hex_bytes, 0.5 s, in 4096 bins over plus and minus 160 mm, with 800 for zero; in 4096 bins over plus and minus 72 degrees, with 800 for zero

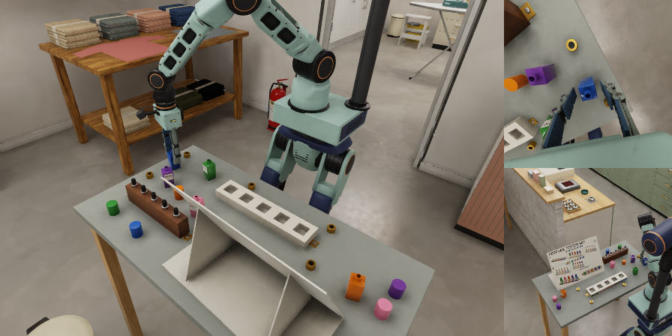R -268 641 978, 0 100 0, -55 0 83, 58. Base. Camera 701, 1 58 81, 100 -2 0

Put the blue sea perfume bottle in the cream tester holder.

8027FD807800800800D51800800800
